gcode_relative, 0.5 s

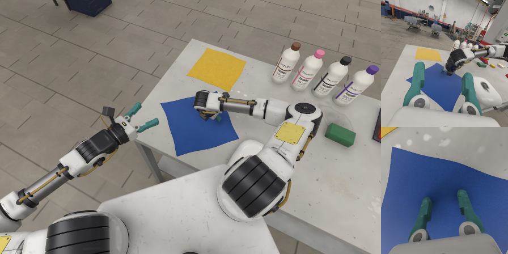R 439 -268 17, 20 -36 -91, -87 -49 0, 49. L 381 4 237, 46 -89 -7, -89 -46 2, 72. Camera 4 -20 773, 47 -15 -87, -31 -95 0

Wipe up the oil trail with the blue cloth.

T1 G91 G1 X-11.1 Y-21.3 Z0.0 A0.0 B0.0 C-0.4 S49.0
